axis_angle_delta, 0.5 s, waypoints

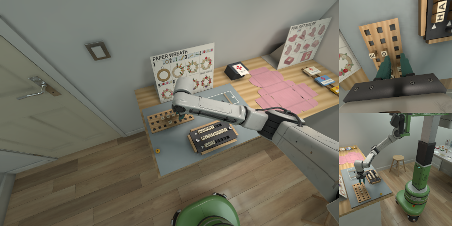R 771 12 96, 0 -1 -100, -100 0 0, 28. Base. Head -20 61. Camera 504 172 671, 46 -17 -87, -34 -94 0

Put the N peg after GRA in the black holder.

position: 3.5 2.0 -3.7; rotation: 0.17 -0.99 0.01 0.5
base: 0.0 0.0 0.0
head: 0.1 0.0
